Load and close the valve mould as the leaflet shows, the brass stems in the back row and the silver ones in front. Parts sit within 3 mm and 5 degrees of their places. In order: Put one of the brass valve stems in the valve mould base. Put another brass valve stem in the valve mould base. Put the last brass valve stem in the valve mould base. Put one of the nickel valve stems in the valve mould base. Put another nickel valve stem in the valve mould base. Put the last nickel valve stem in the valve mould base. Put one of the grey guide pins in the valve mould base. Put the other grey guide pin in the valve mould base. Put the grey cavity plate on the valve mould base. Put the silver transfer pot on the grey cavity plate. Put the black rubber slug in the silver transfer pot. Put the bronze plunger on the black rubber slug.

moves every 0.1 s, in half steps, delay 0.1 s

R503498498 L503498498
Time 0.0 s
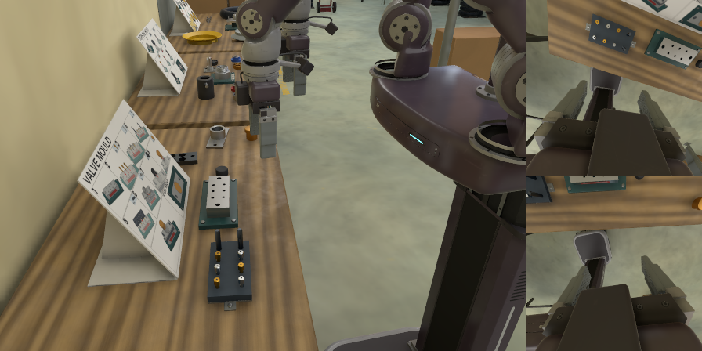C531 R516591508500600500480500598094e553476496 L494594435499600500480500598094e544491416

B502497499
B506488496
B511476493
B516465489
B521456486
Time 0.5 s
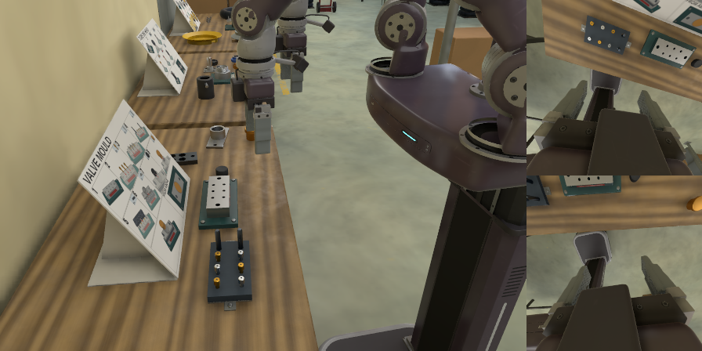C531 R514590513500600501481499598094e550476501 L491593441499600501482499598094e540491421

B525448484
B527443483
B528440482
B527441482
B525445483
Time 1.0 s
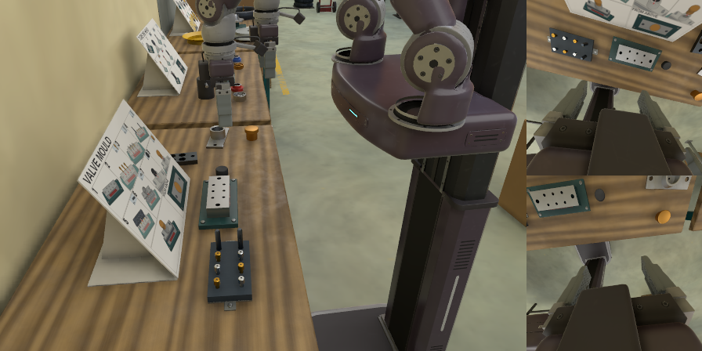C531 R499591546501600500487500599094e536476528 L471594475499600500488500599094e521491449

B523451484
B520458487
B515468490
B509480494
hold
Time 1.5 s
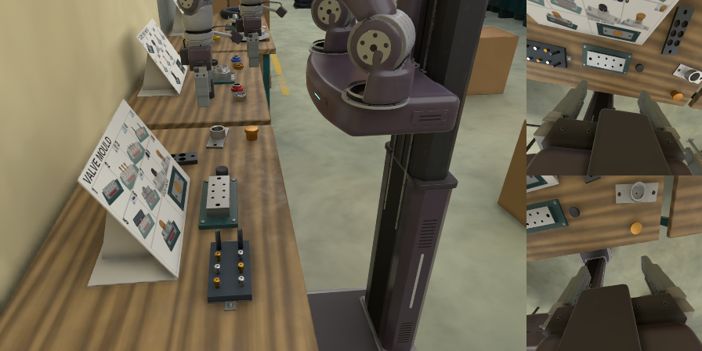C531 R489591571501600500492501600094e525476553 L458594501500600500493500600094e506490474

hold
hold
hold
hold
hold
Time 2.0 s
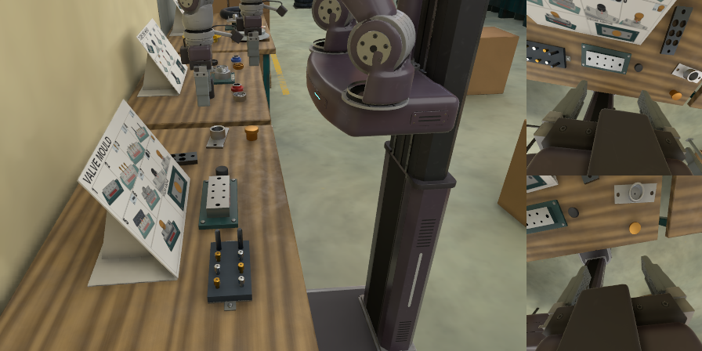C531 R490591570500600500492500600094e524476555 L459593501499600500493500600094e505490476

hold
hold
hold
hold
L502498496500500500460
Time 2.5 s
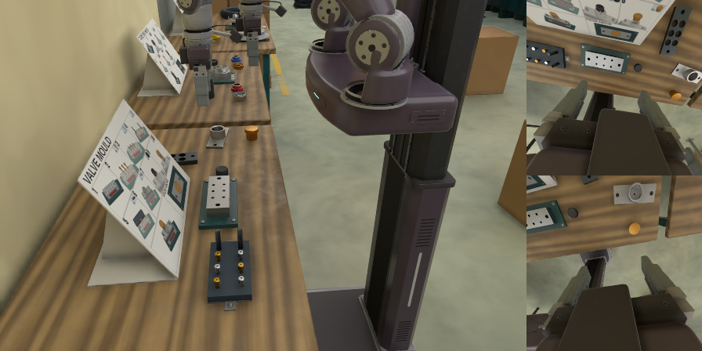C531 R489591571500600500492500600094e524476555 L458594501499600500493500600094e505490477

L506500477500500500460
L509500450500500500460
L514502422500500500460
L516502404
L519508394
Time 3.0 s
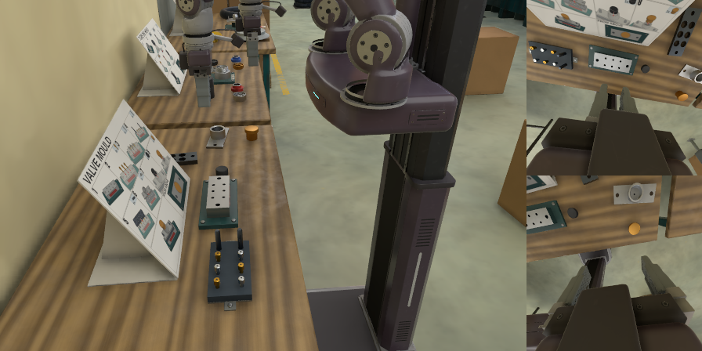C531 R489591571501600500492500600094e524476555 L460594490499600500493500600024e506488472

L520512391
L518518393
L516524394
L518532395499502498500
L517540398
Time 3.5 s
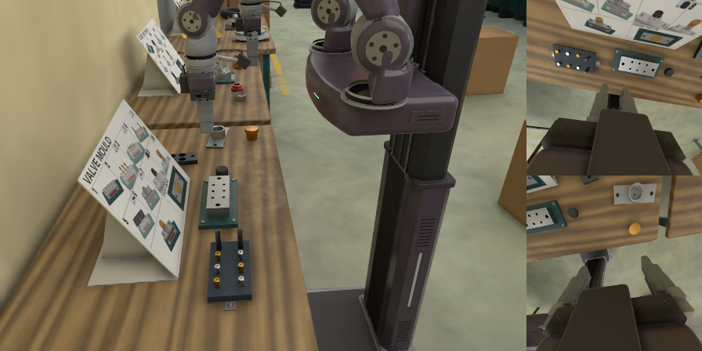C531 R489591571500600500492500600094e524476555 L464599462500600501493499600024e506486458

L518550403
L515560409
L515570419
L513580428
L511590439
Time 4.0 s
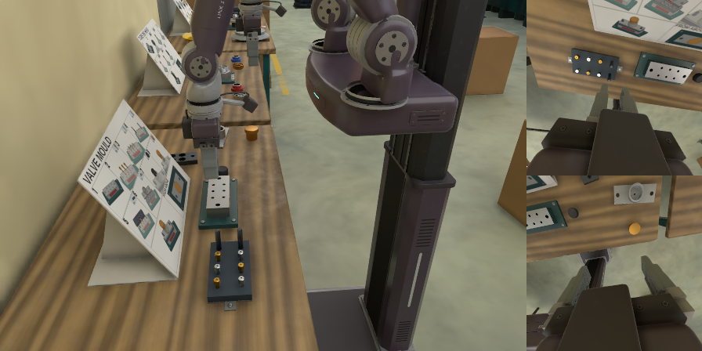C531 R489591571500600500492500600094e524476555 L468615439500600501494499600024e499493444

L509596453
L506598467
L504596478
L504580488
L504558495
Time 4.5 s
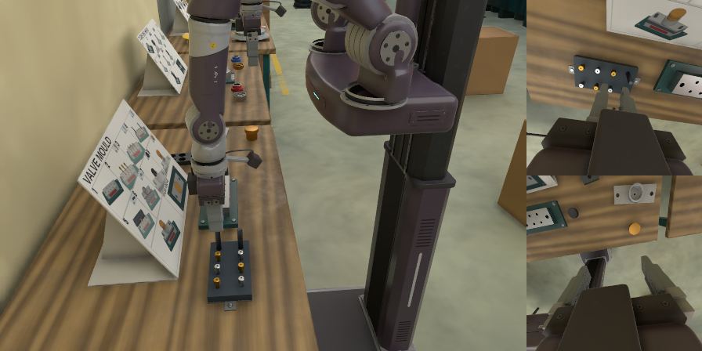C531 R489591571500600500492500600094e524476555 L470640429501600501494499600024e487513434

L504530499
hold
hold
hold
hold
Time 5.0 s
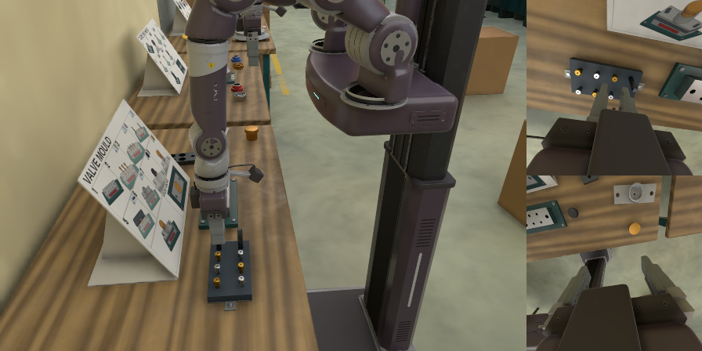C531 R489591571500600500492500600094e524476555 L470646428500600500494500600024e484520432

hold
L497512499
L494528499499502503500
L496546501
L498554501
L500546500
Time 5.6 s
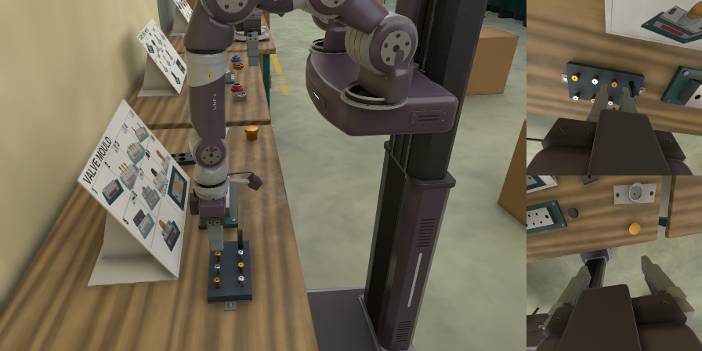C531 R489591571500600500492500600094e524476555 L469652428499600500495500600024e482526432

L502530499
L503514501
hold
hold
hold
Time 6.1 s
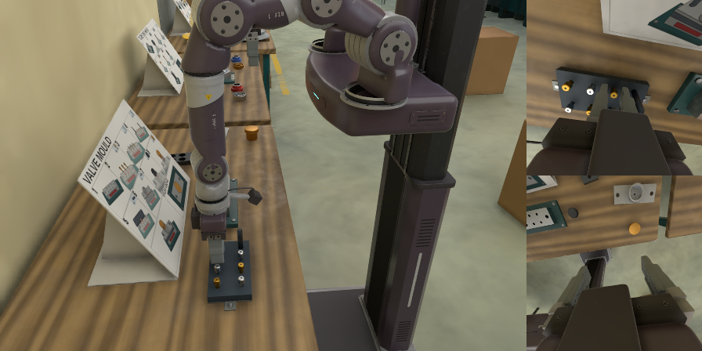C531 R489591571500600500492500600094e524476555 L469659428499600500495500600024e480533432

L502498499500500500476
hold
hold
hold
L501486502
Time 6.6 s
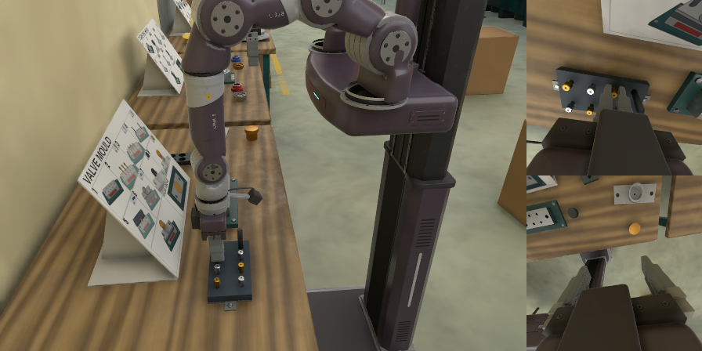C531 R489591571501600500492500600094e524476555 L469659428499600500495500600012e480533432

L501462502
L497436507
L491414516
L478414535
L465434558
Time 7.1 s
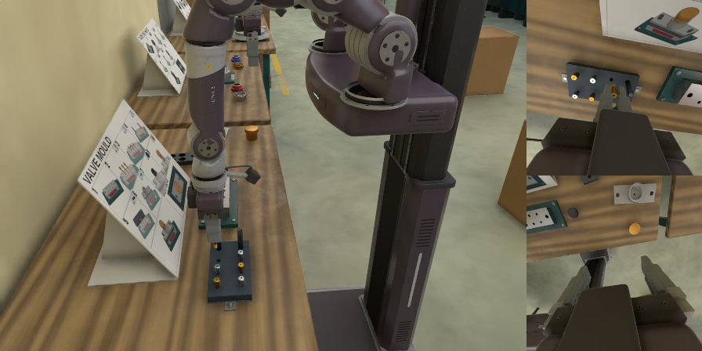C531 R489591571501600500492500600094e524476555 L467645430498600500495500600012e483522434

L456462581
L456484598
L462494607
L471498610503498501500
L483498612
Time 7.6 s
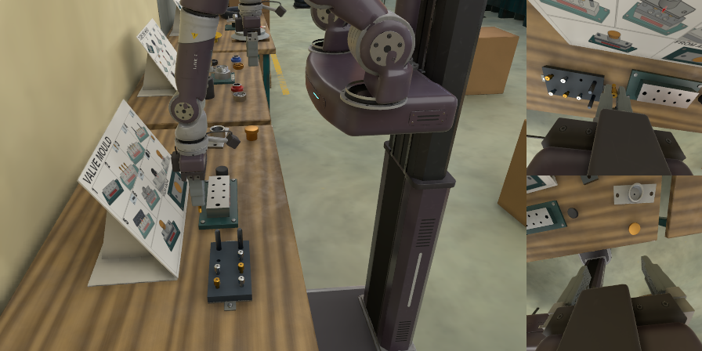C531 R489591571501600500492500600094e524476555 L456638454499600499494501600012e483515452

L492500615
L504502614
L512504613
L520512610
L528522604
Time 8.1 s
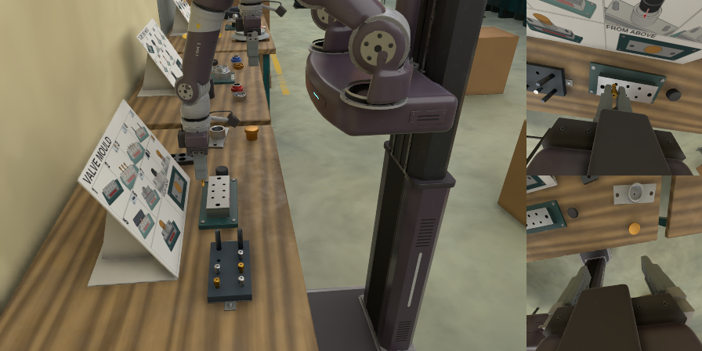C531 R489591571501600500492500600094e524476555 L456638483499600499494500600012e484518472

L527532581
L520536550
L512530524
hold
L503502501
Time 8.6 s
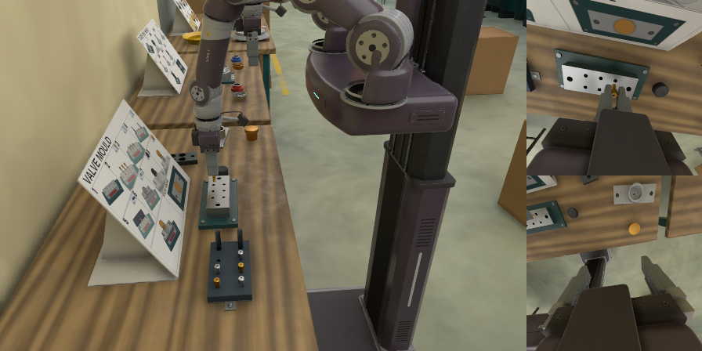C531 R489591571501600500492500600094e524476555 L460646499499600500494500600012e487525485

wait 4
L503498498
hold
hold
hold
L499500498
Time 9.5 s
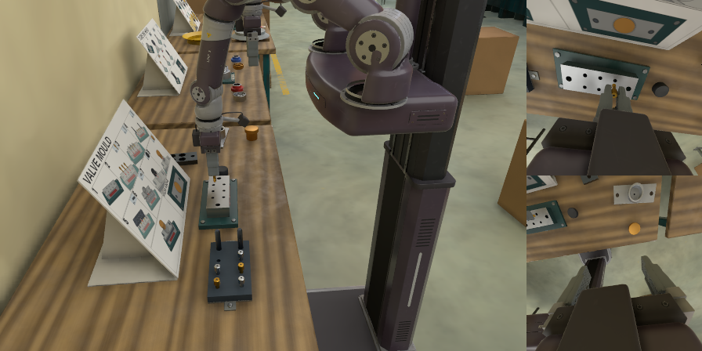C531 R489591571501600500492500600094e524476555 L461646499499600501494499600012e487525485

L497504499
L496506501
L497508499
L499510498
L502510499
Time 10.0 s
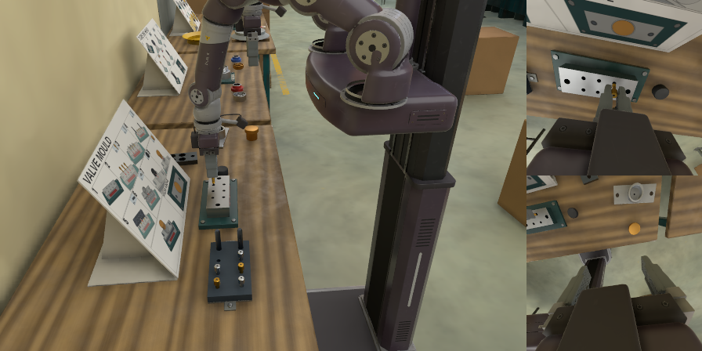C531 R489591571501600500492500600094e524476555 L460648499499600500494500600012e486527485

L502510499
L502510499
L502510499
L502508499
L502510499
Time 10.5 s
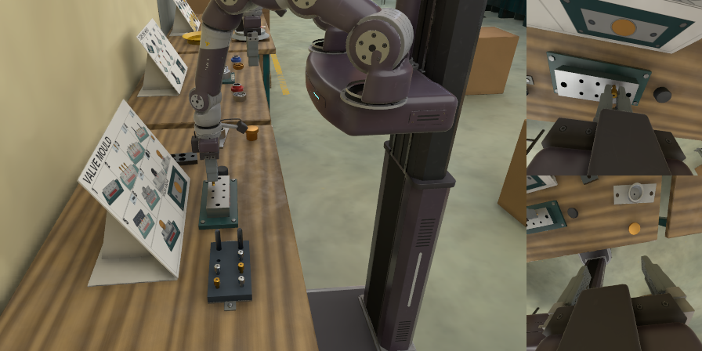C531 R489591571500600500492500600094e524476555 L459651499499600501494499600012e485530486

L503510498
L503510498
L501510497
L501510497
L502506499
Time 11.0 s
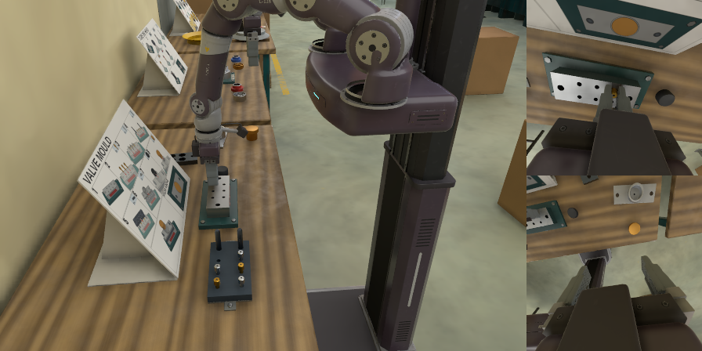C531 R489591571501600500492500600094e524476555 L459654499499600500494499600012e485533486

hold
hold
L502498499500500500512
hold
hold
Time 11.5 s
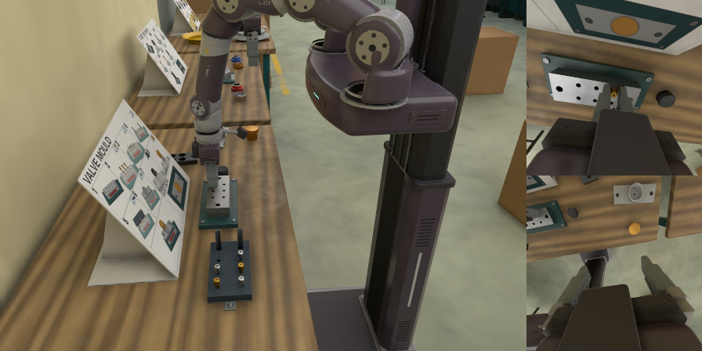C531 R489591571501600500492500600094e524476555 L459655499499600500494499600024e485534486

hold
hold
L502486496
L504466495
L508456477
L515458448
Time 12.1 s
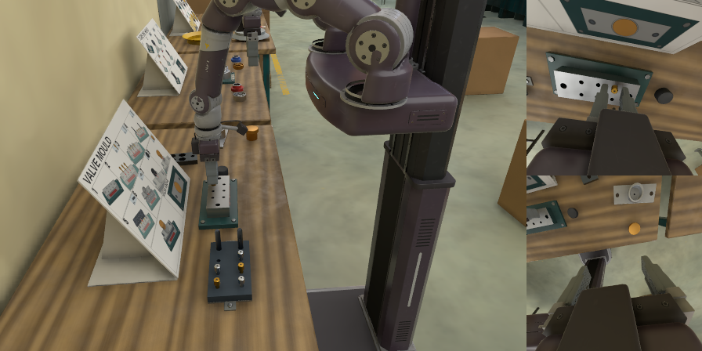C531 R489591571501600500492500600094e524476555 L460651498499600501494499600024e485531486

L524468418
Re502500499 L529478397e487462439
L532488388
L532494388
L533496390
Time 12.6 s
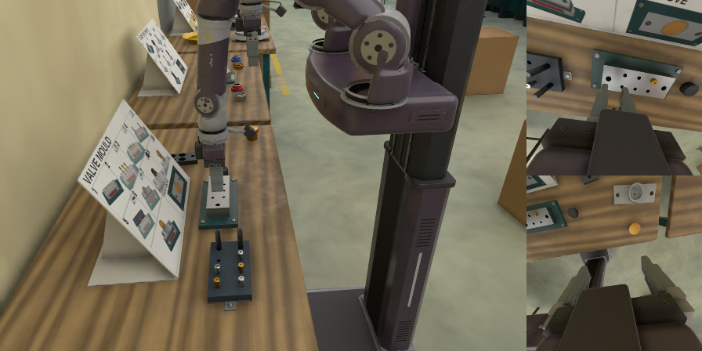C531 R489591571501600500492500600094e524476555 L466645475499600501494499600024e484520472

L535498388
Re502500499 L534500387e485494408
Re502500499 L534500387e483496402
L532502388e497500397
L530506389e513506396
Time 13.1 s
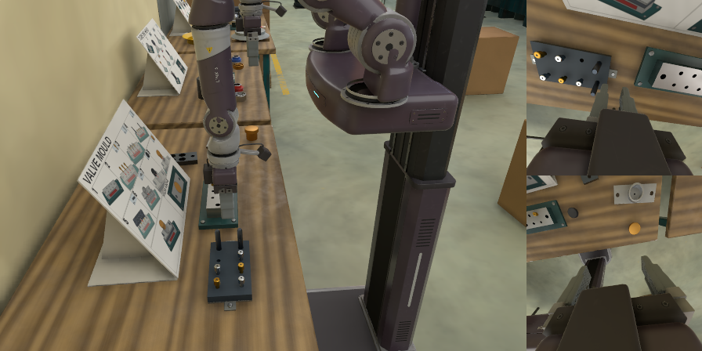C531 R489591571501600500492500600094e524476555 L475644446499600501494499600024e481518449

L530514392e515514399
L528524396
L521534418
L515540448
L507530475
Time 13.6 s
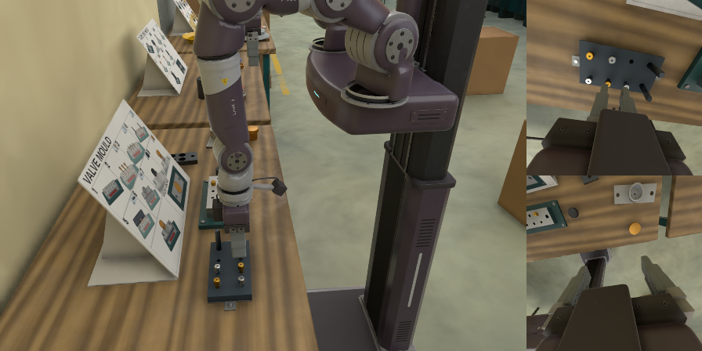C531 R489591570500600500492500600094e524476555 L481651421499600501494499600024e485523423

L502514492
hold
hold
hold
hold
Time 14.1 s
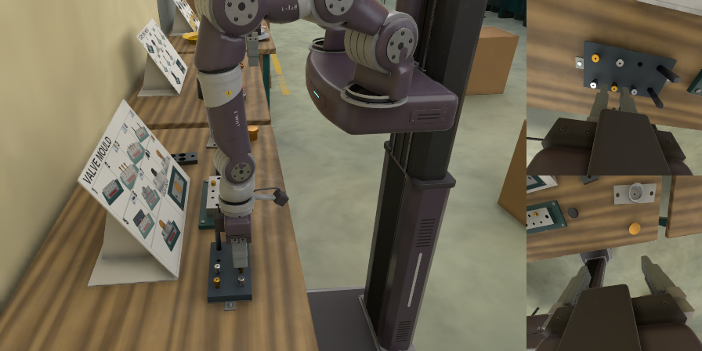C531 R489591571500600500492500600094e524476555 L482654419499600500494500600024e485527420

L503510501
L504522502498502501500
L503524501
L503520501
L503510501
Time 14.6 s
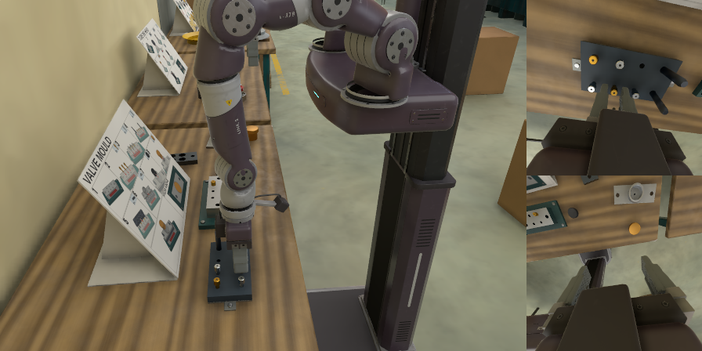C531 R489591571501600500492500600094e524476555 L482658419499600499495501600024e484530420

L503504501
hold
hold
L503498501500500500476
hold
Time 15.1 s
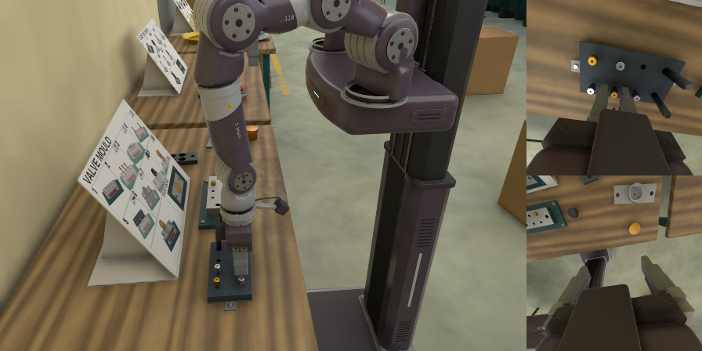C531 R489591571500600500492500600094e524476555 L482659419499600499495501600024e484532420

hold
L500498500
L500494500
L501472502
L502448503
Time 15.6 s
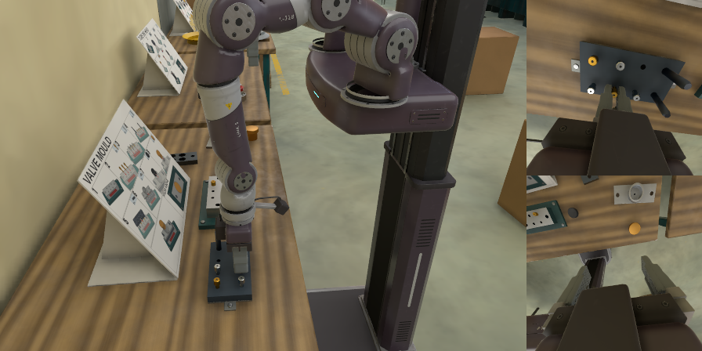C531 R489591571501600500492500600094e524476555 L482658419499600499495501600012e484532420

L497422514
L493410529
L487424558
L479450582
L472476600
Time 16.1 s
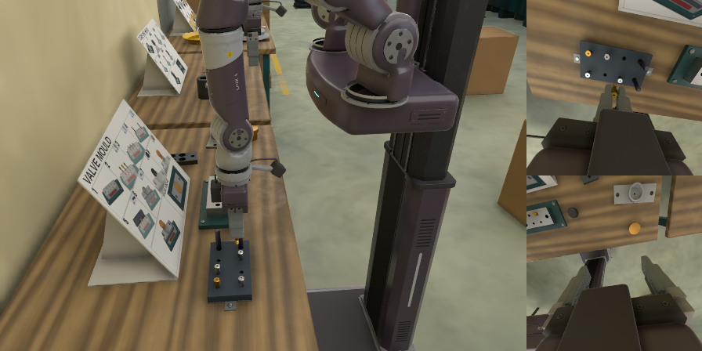C531 R489591571501600500492500600094e524476555 L480640427499600499495501600012e487514428

L465490607
L465496612
L464496613
L463496611
L461496612e508506589
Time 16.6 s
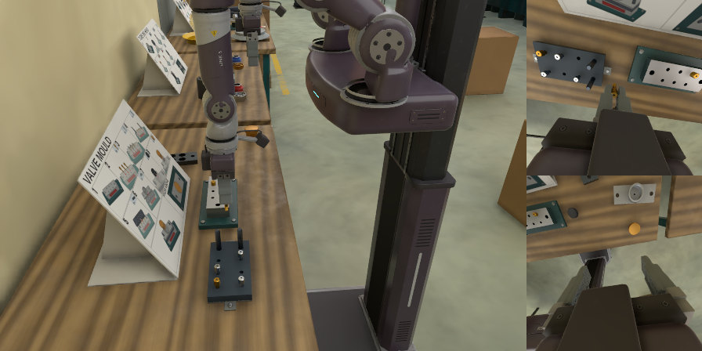C531 R489591571501600500492500600094e524476555 L472638456499600500495500600012e482512453

Re497498502 L461500612500500500500e512502552
L464506610
L470520608
L472534597
L482540566
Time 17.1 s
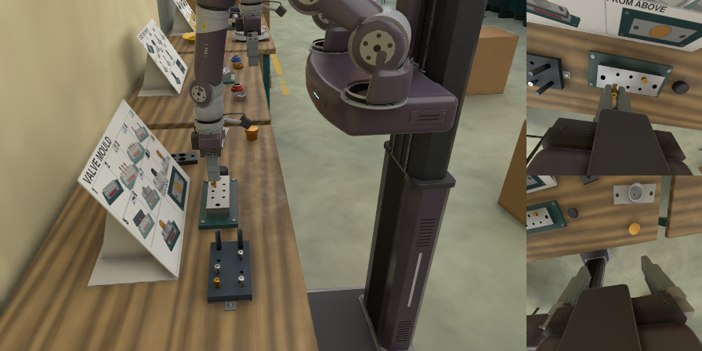C531 R489591571500600500492500600094e524476555 L462641484499600499495501600012e484516475

L492540535
L499524513
L501508502
hold
hold
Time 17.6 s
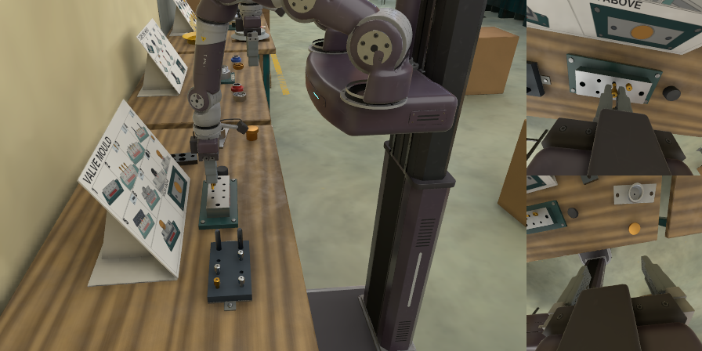C531 R489591571500600500492500600094e524476555 L460648491499600500495500600012e483525482

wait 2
L503498498
L503502498
L503508498
L502510499
L502510499
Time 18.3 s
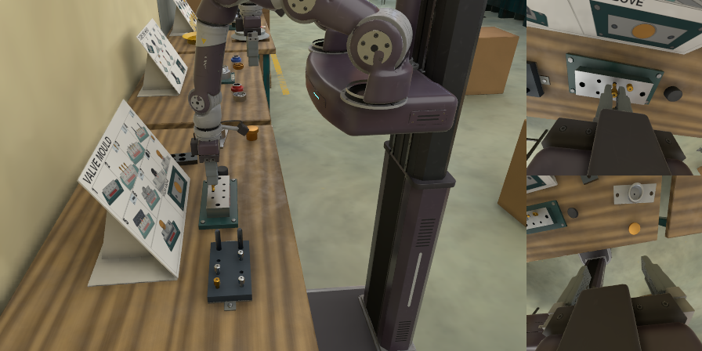C531 R489591571500600500492500600094e524476555 L460649491499600500495500600012e482526482

L502510499
L502512499
L502510499
L502510499
L502510499
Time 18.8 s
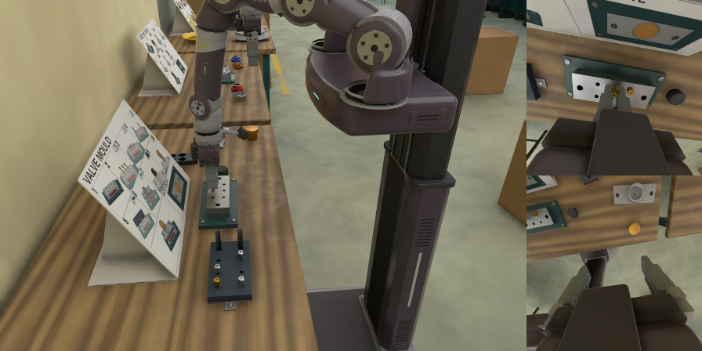C531 R489591571501600500492500600094e524476555 L460652491499600500495500600012e482528482

L502510499
L502510499
L502510499
hold
hold
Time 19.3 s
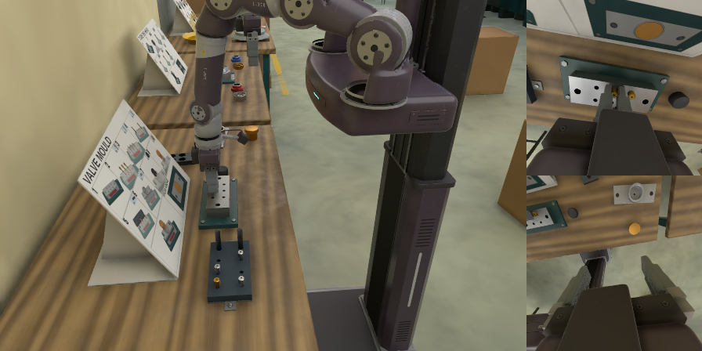C531 R489591571501600500492500600094e524476555 L460655491499600500495500600012e481531482

hold
L502498499500498500512
hold
hold
L503500498
L503492498
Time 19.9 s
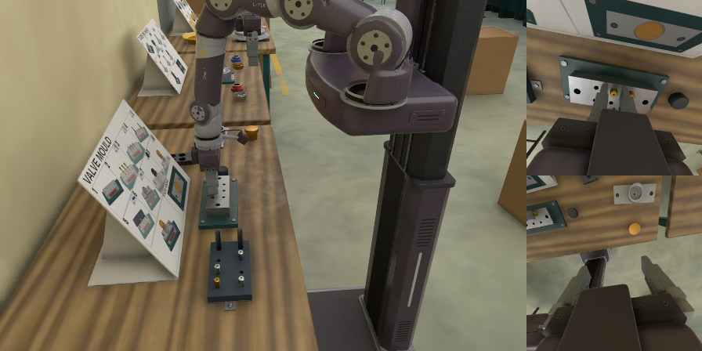C531 R489591571501600500492500600094e524476555 L460655491499600500494500600024e481532482

L502474496
L497458485
L489460456
L482470428
L477484404
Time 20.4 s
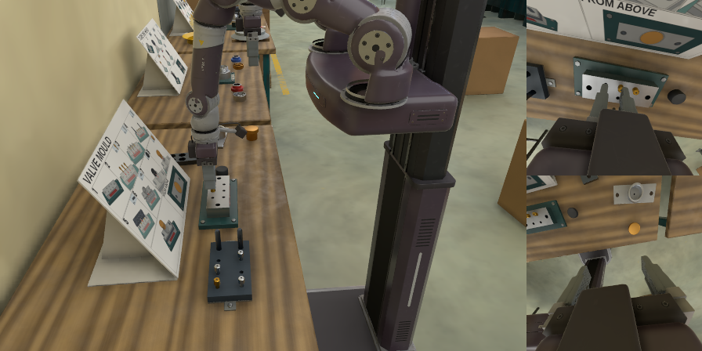C531 R489591571500600500492500600094e524476555 L459648485499600500494500600024e481525479

L479494388
L485498384500500500500
L494500382
L503500381
L511502383
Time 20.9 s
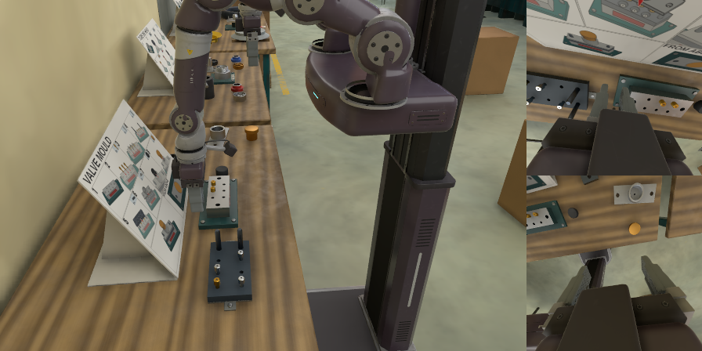C531 R489591571500600500492500600094e524476555 L455647456499600501494499600024e477523457

L520504384
L525504385
L534506387
L540510389
L546514395
